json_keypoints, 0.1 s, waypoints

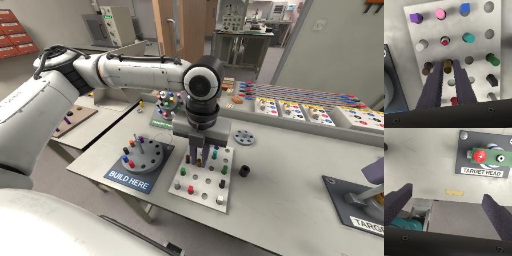R 334 -262 203, 0 0 -100, 0 -100 0, 128. L 360 90 36, 0 0 -100, 5 -100 0, 19. Base. Head 21 43. Camera 147 30 383, 68 27 -68, 36 -93 0
{"right": {"points": [334.2, -261.6, 322.6, 334.2, -187.6, 202.7, 334.2, -335.6, 202.6]}, "left": {"points": [360.2, 90.1, 156.0, 361.2, 70.4, 36.0, 359.2, 109.6, 36.0]}, "base": [0.0, 0.0, 0.000], "head": [0.372, 0.751]}

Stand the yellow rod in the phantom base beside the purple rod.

{"right": {"points": [334.3, -261.9, 323.0, 334.4, -187.9, 203.0, 334.3, -335.9, 203.0]}, "left": {"points": [361.2, 91.7, 155.8, 361.4, 77.5, 35.9, 360.2, 104.0, 35.7]}, "base": [0.3, 0.0, 0.000], "head": [0.378, 0.749]}
